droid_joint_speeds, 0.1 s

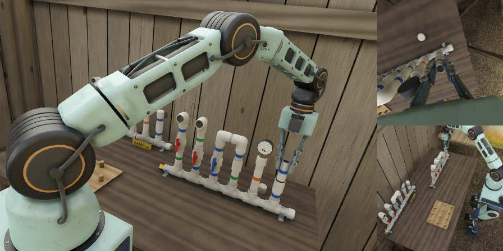R joints 31 54 2 55 -3 72 -21, 591 -331 194, -2 -2 -100, -12 -99 2, 26. Torso joints 395. Base. Camera -177 -302 564, 85 36 -37, 43 -89 12

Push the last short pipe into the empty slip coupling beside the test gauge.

[0.00, 0.06, -0.01, 0.07, 0.00, -0.13, 0.01, 0.90, 0.000, 0.000, 0.000, 0.00]
